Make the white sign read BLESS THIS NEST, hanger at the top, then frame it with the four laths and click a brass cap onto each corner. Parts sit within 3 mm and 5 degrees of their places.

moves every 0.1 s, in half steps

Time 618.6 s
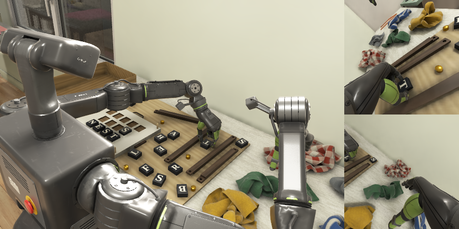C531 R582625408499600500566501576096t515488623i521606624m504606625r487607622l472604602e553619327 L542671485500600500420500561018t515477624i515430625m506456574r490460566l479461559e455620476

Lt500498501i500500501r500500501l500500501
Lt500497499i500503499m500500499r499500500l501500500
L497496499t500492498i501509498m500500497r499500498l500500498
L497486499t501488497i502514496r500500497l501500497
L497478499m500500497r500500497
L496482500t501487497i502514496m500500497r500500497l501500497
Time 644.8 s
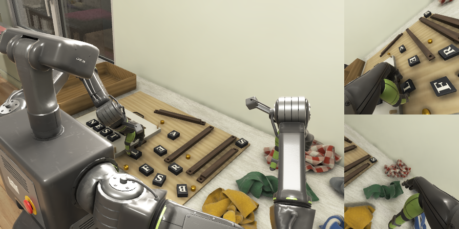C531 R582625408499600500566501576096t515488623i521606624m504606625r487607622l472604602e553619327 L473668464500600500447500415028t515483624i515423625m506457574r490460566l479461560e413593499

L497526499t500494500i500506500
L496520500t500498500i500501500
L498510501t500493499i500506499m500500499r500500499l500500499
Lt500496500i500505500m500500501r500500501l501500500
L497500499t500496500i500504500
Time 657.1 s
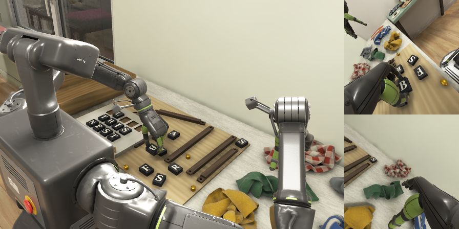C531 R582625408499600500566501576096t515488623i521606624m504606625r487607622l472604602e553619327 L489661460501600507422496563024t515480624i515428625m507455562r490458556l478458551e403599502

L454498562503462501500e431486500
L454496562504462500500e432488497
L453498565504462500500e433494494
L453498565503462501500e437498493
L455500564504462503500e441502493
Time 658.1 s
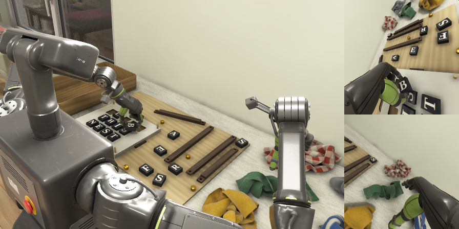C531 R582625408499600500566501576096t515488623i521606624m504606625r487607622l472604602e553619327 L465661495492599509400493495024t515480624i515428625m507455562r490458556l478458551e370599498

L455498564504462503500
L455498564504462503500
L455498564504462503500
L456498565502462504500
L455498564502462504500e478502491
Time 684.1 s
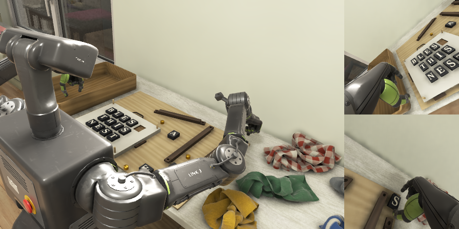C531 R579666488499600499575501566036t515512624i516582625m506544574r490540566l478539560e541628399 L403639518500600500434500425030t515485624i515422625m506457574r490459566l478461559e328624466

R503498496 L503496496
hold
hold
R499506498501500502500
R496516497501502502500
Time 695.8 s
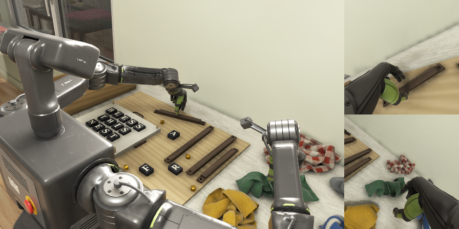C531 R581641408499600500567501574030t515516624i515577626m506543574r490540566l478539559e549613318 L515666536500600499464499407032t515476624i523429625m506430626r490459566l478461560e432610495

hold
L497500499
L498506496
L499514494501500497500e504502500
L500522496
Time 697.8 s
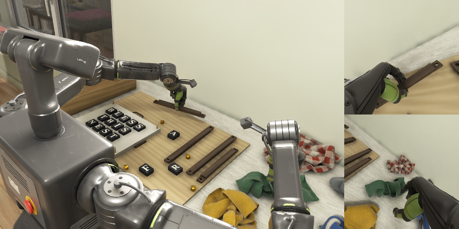C531 R581641408499600500567501574030t515516624i515577626m506543574r490540566l478539559e550613318 L514659533501600500456500410017t515470624i523438626m507438625r490460560l479461555e428606496

L470486470500534500500e445484520
L468496465500538500500m499506498r500499497l500499498
L467498463499538498500
L469498464499538498500
L469498464498538501500r499499499l500499499
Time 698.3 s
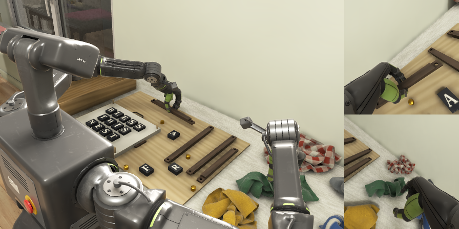C531 R581641408499600500567501574030t515516624i515577626m506543574r490540566l478539559e550613318 L506658524501600500427501431017t515470624i523438626m506438625r490459557l479460552e412605501

L468498465498538501500
L468498465500538500500
L468498465500538500500r500499499l500499499
L468498465500538500500e460504504
L468498465499538498500e463500502
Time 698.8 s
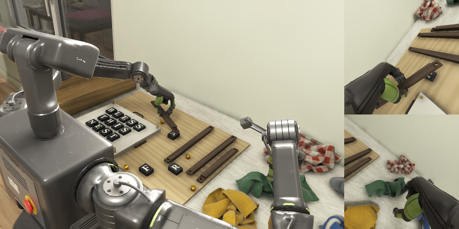C531 R581641408499600500567501574030t515516624i515577626m506543574r490540566l478539559e550613318 L498658514501600501408501462017t515470624i523438626m506438625r490458556l478458551e400606503

L469498464499538498500
L469498464498538501500
L468498466498538501500
L468498466500538500500
L468498465500538500500
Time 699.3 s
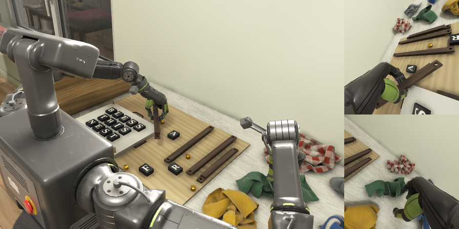C531 R581641408499600500567501574030t515516624i515577626m506543574r490540566l478539559e550613318 L490658504501600500400501497017t515470624i523438626m506438625r490457556l478458551e390608503

L468498462500538500500
L469498464500540500500
L468498466500540500500
L468498465501538502500
L469498464500538500500
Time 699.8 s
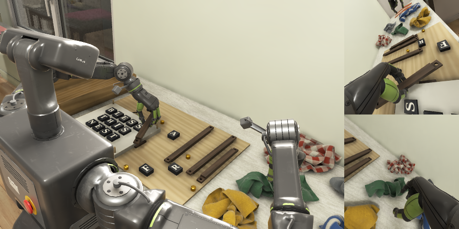C531 R581641408499600500567501574030t515516624i515577626m506543574r490540566l478539559e550613318 L482658495501600501406501533017t515470624i523438626m506438625r490457556l478458551e385612503

L469498464498538501500
L469498464498538501500e493502499
L470498465500538500500
L473502471500532500500
L477506475501526502500
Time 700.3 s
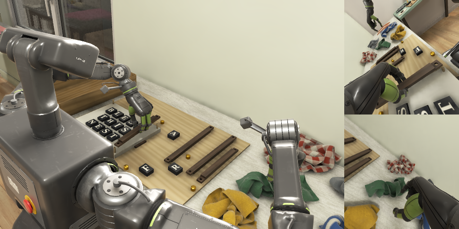C531 R581641408499600500567501574030t515516624i515577626m506543574r490540566l478539559e550612318 L474659486501600501421501562017t515470624i523438626m506438625r490457556l478458551e382613503

L487508486500514500500
L496512495500504500500
L497508499
hold
hold
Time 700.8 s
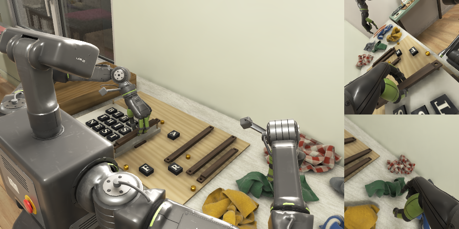C531 R581641409499600500567501574030t515516624i515577626m506543574r490540566l478539559e550612318 L473661484501600501424500565017t515470624i523438626m506438625r490457556l478458551e382614503

L498498501496504502500
L500500500493506503500
L500502500
L498502501
L497502499
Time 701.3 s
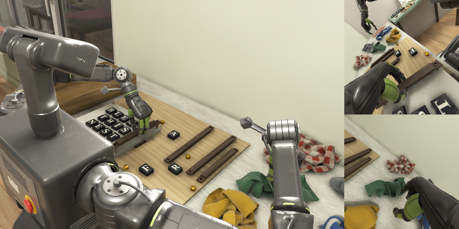C531 R581641409499600500567501574030t515516624i515577626m506543574r490540566l478539559e550612318 L474661485499600498426501567017t515470624i523438626m506438625r490457556l478458551e384615503

L497504499
L496504502
L495502503
L497502499
L503504496t500490498i499506498m500505498
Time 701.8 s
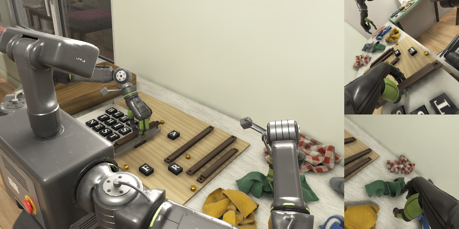C531 R581641408499600500567501574030t515516624i515577626m506543574r490540566l478539559e550612318 L473663485499600498426501567017t515470624i523438626m506438625r490457556l478458551e383616503

hold
L499500498
hold
hold
L499508498
L497518499
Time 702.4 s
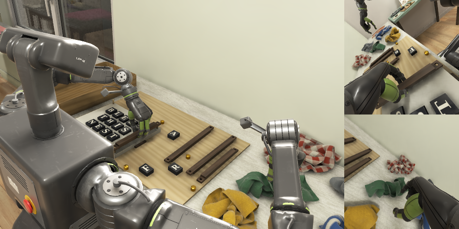C531 R581641409499600500567501574030t515516624i515577626m506543574r490540566l478539559e550612318 L474664484499600498426501567017t515471624i523439625m506439625r490457556l478458551e384616503

L497520499
L497516499t500491498i500504499m500503499
L497510499t500497500i500501500m500501500
Lt500501500i500499500m500499500
Lt500503500i500497500m500497500
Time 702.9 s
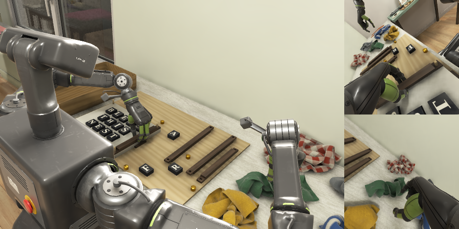C531 R581641408499600500567501574030t515516624i515577626m506543574r490540566l478539559e550612318 L474668484499600498426501567019t515472625i523438626m506438626r490457556l478458551e384618503

Lt500504500i500496500m500496500
hold
Lt500501500i500497500m500497500r500501502l500501502
Lt500499500r500501504l500501503
L498488501r500503505l501502506
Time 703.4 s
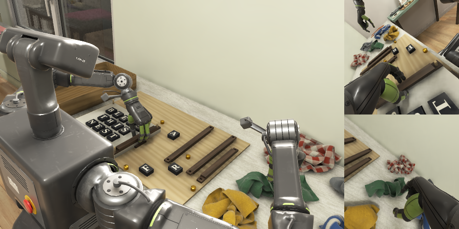C531 R581641408499600500567501574030t515516624i515577626m506543574r490540566l478539559e550612318 L474668484499600498426501567027t515475625i523433626m507433626r490458558l478459552e384618503

L500478500r500501506l500501504e505484502
L511466495l500500503
L526460490t500503500i500497500m500497500r500499503l500500502
L559472479r500500502
L588490467m500497500r500500502
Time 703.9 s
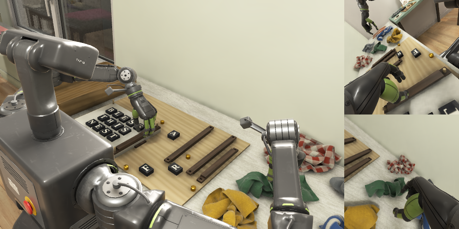C531 R581640408499600500567500574030t515516624i515577626m506543574r490540566l478539559e550613318 L480661482499600498426501567030t515476625i523431626m507431626r490459564l478460558e391614503

L601498461502500499500l500500501e603490497
L604498462r500500501
L602498462503498496500
L601498461
L599498461502498499500l501501501e602498467
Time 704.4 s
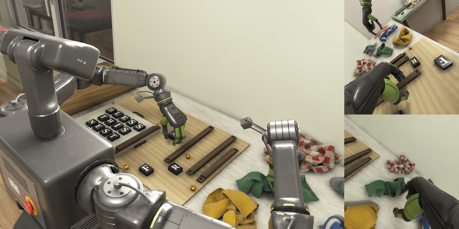C531 R581641408499600500567501574030t515516624i515577626m506543574r490540566l478539559e550613318 L509660472500600499425501567032t515477625i523430626m507430626r490460566l478460559e419614500

L600498463502498499500e602492458
L602498462
L600498463503498496500
L600500463
L596504465
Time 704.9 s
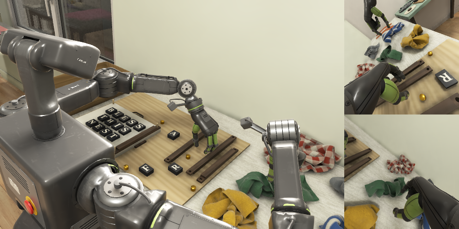C531 R581641408499600500567501574030t515516624i515577626m506543574r490540566l478539559e550613318 L538661461500600500424500566032t515477625i523430626m507430626r490460566l479461560e447614485

L581512470
L560520478502498499500
L531520490
L507514497
L498506501501500497500
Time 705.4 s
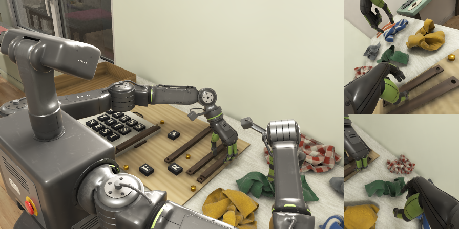C531 R582641408499600500567501574030t515516624i515577626m506543574r490540566l478539559e550613318 L552665456500600500424500565032t515477625i523430626m507429626r490460566l479461560e461617469

hold
L496498502
hold
L497498499
hold
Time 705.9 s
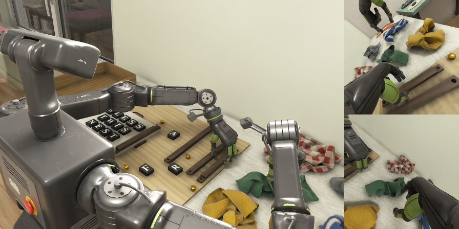C531 R581641408499600500567501574030t515516624i515577626m506543574r490540566l478539559e550613318 L552666456500600500424500565032t515477625i523430626m507429626r490460566l479461560e461618469

L496502500
L496510500
L496518502
L498524501500502500500e506508488
L497522499t500493500i500506500m500506500
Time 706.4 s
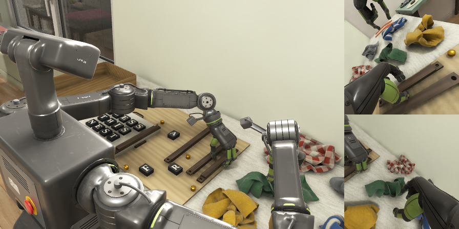C531 R581641408499600500567501574030t515516624i515577626m506543574r490540566l478539559e550613318 L552671457500600501424500566032t515477625i523430626m507430626r490460566l479461560e461619469

L497514499
L496506500t500493500i500506500m500506500
Lt500494500i500506500m500506500
Lt500494500i500506500m500506500
Lt500497499i500502499m500502499
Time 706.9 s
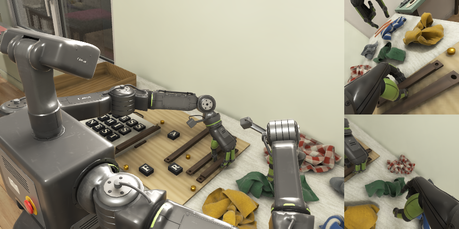C531 R581641408499600500567501574030t515516624i515577626m506543574r490540566l478539559e550613318 L552672457500600500425500566018t515471626i524438626m507437626r490460566l479461560e461620469

Lt501492497i499502498m499502498r500500499l500500499
L497494499t501487495i499504498m499504497r500500497l500500497
L497482499t501486496l501500497
L496464500t501488497i499506499m500506498r500500497
L494448501t501489497i499507498r500500497l501499498
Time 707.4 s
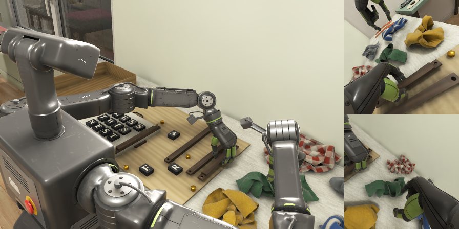C531 R581641408499600500567501574030t515516624i515577626m506543574r490540566l478539559e550613318 L552667457500600501425500566017t515468624i523436626m506437625r490460563l479461556e461619469

L478444510l500500498
L452450525r500500497l500500498
L427464542r500500497l500500498e434478576
L411480549e418480579
L402492554r500499497l500499498
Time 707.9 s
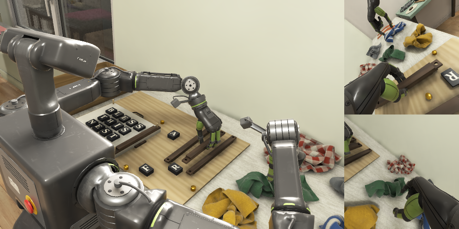C531 R581641409499600500567501574030t515516624i515577626m506543574r490540566l478539559e550612318 L535658466501600501425500566017t515469624i523437625m506437625r490460559l479460553e446612485

L399498553
L402496554
L402498554r499499499l500499499e406504545
L402498554e405500537
L402500554e407498529
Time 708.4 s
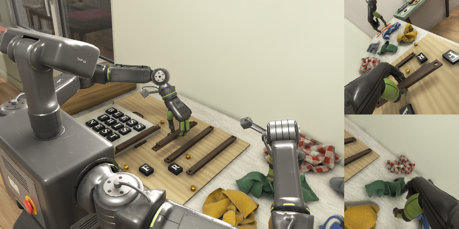C531 R581641408499600500567501574030t515516624i515577626m506543574r490540566l478539559e550613318 L509658481501600501424500566017t515469624i523437625m506437625r490458557l478459551e420612500

Re499498498 L402500556r500498499l500499499
L402496556
L402496556
L400500555
L402498554
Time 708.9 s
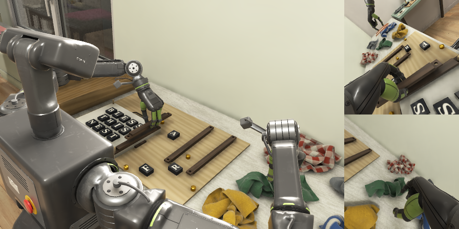C531 R581641408499600500567501574030t515516624i515577626m506543574r490540566l478539559e549612318 L482658496501600501424500566017t515469624i523437625m506437625r490457556l478458551e394614504

L402498554
L402498556e422502491
L402498556e430500487
L404498555e435500485
L403498553e439502483
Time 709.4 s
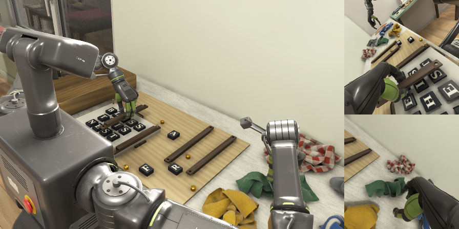C531 R581641408499600500567501574030t515516624i515577626m506543574r490540566l478539559e549612318 L455658511501600501425500566017t515469624i523437625m506437625r490457556l478458551e373615500

L403496553e442502481
L402498554e450502479
L402498556e456500481
L404500555e464498484
R499498498 L411502549e471500485
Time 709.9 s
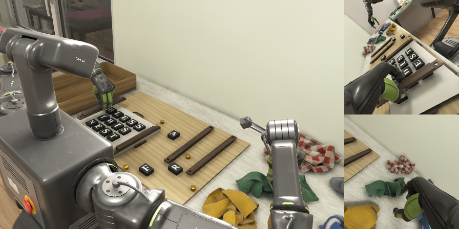C531 R581640409499600500567501574030t515516624i515577626m506543574r490540566l478539559e550612318 L429658526501600501424500566017t515469624i523437625m506437625r490457556l478458551e360615495

L419504543e479500488
L441508530
L469510515
L491508504
L498502501
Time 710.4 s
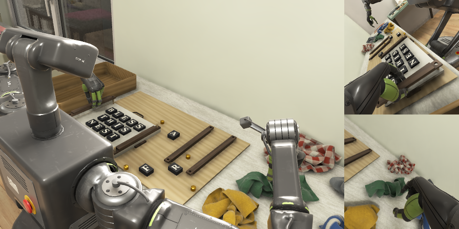C531 R581641409499600500567501574030t515516624i515577626m506543574r490540566l478539559e550612318 L418661532501600501425500566017t515469624i523437625m506437625r490457556l478458551e356616493

hold
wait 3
L503498496
Lt500489497
hold
hold
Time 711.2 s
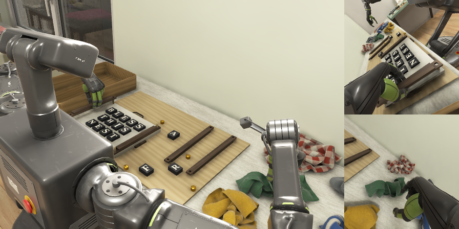C531 R581641409499600500567501574030t515516624i515577626m506543574r490540566l478539559e550612318 L419661532501600501425500566017t515469624i523437625m506437625r490457556l478458551e356616493

L498498501499500498500
L496500502496500497500
hold
L499502498
L499504498
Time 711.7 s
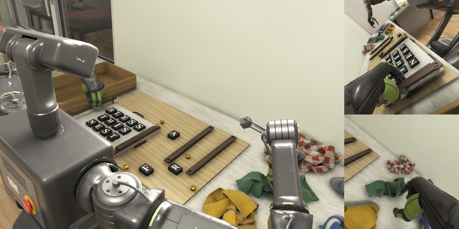C531 R581641409499600500567501574030t515516624i515577626m506543574r490540566l478539559e550612318 L418661533502600500425502566017t514469624i523437625m506437625r490457556l478458551e357616494

L499504498
L500502496
L502502495
L497502499
L495502503
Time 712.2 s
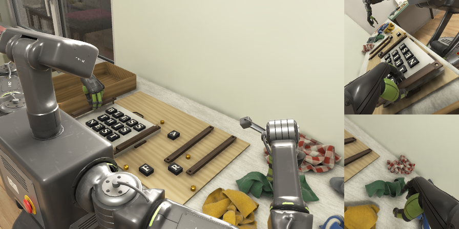C531 R581640409499600500567501574030t515516624i515577626m506543574r490540566l478539559e550612318 L418663532502600500425502566017t514469624i523437625m506437625r490457556l478458551e356616493

hold
hold
hold
L498510501
L497520499
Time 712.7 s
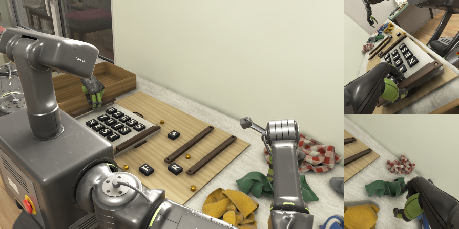C531 R581641408499600500567501574030t515516624i515577626m506543574r490540566l478539559e550612318 L418664533502600500425502566017t514469624i523437625m506437626r490457556l478458551e357617494

L497522499
L499516498t501492498i500504499m500505498
L500510500t500497499i500502499m500502499
L499504498t500501500i500499500m500499500
L499500498t500503500i500497500m500497500
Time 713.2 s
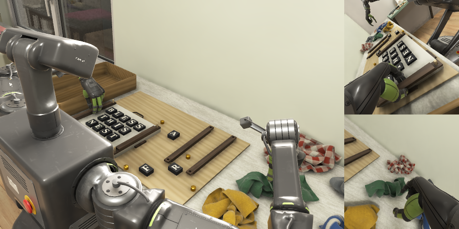C531 R581641409499600500567501574030t515516624i515577626m506543574r490540566l478539559e550612318 L418668533502600500425502566019t515470624i524436625m506436626r490457556l478458551e357618494

Lt500504500i500496500m500496500
hold
Li500499500r500502502l500501502
L499496498r500503504l500501503
L499488498r500502507l501502506
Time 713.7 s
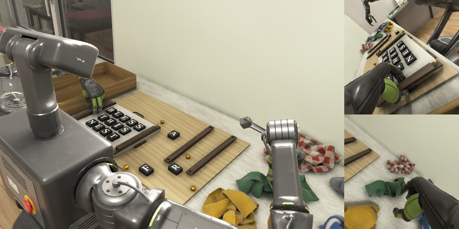C531 R581641409499600500567501574030t515516624i515577626m506543574r490540566l478539559e550612318 L418668533502600500425502566026t514474624i524433625m507432626r490459558l478459552e356618493

L501476497l501501503
L513466494r500501504
L527460487t501503500i500497500m500497500r500500502l500500502
L560472473r500500502
L587488460r500500502e527494516
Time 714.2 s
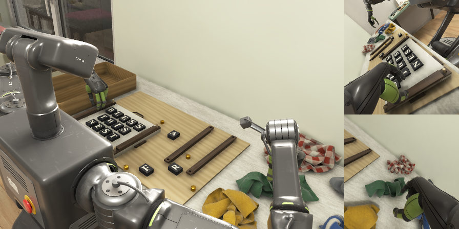C531 R581640409499600500567501574030t515516624i515577626m506543574r490540566l478539559e550612318 L425661530502600500425502566030t515476624i524431625m507430626r490460564l478460557e359616495

L600498454500498500500t500501500r500500502l500500502e538494519
L602498453
L600498454
L600498454l501501501
L600498454502498499500
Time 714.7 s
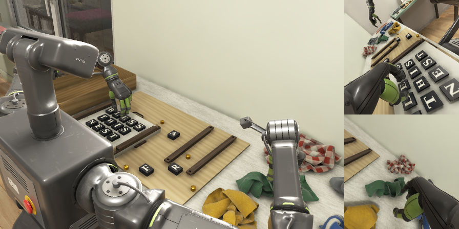C531 R581641409499600500567501574030t515516624i515577626m506543574r490540566l478539559e550613318 L453660517501600499424501565032t515477624i524430625m507429626r490460566l478460559e372616500

L601498456e566494517
L600498454e571492515
L600498454e577496512
L598498455500498500500e581498508
L599496457e585496501
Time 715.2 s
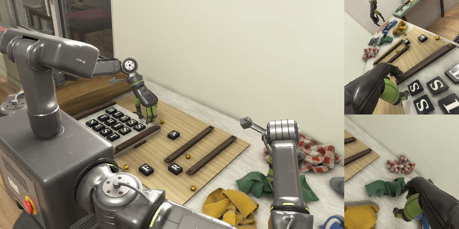C531 R581641408499600500567501574030t515516624i515577626m506543574r490540566l478539559e550613318 L481660505501600500423501564032t515477624i524430625m507429626r490460566l479461560e393615504

L598498455e587496496
L598498455e593498491
L598498455502498499500e592500485
L600498454e595500477
L599500457e598500469
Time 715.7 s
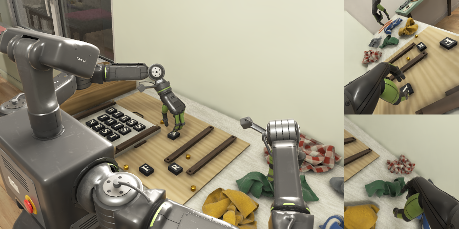C531 R581641408499600500567501574030t515516624i515577626m506543574r490540566l478539559e549612318 L509660493500600500422500563032t515477624i524430625m507429626r490460566l479461560e419614500

L596502459e595500461
L575512466501498497500e574506465
L551520476e551510473
L523520489
L505514497
